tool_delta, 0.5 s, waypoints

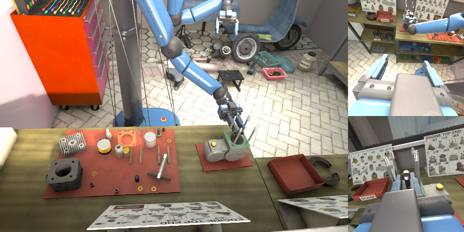R 320 639 557, 18 0 -98, -98 0 -18, 24. L 330 496 1117, -3 54 -84, -100 0 4, 94. Base. Camera 803, 6 72 69, 100 -8 0

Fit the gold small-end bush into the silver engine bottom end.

R504500461500492492500
